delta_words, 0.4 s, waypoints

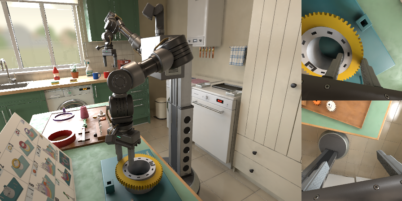R -318 137 1356, 0 100 0, -79 0 61, 110. L -107 392 529, -2 100 1, -86 -2 51, 41. Base. Camera 482, -1 31 95, 100 4 0

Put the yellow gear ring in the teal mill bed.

R near 1 tipaway 0 L right 5 down 1 near 2 tipright 1 open 3 B500500500
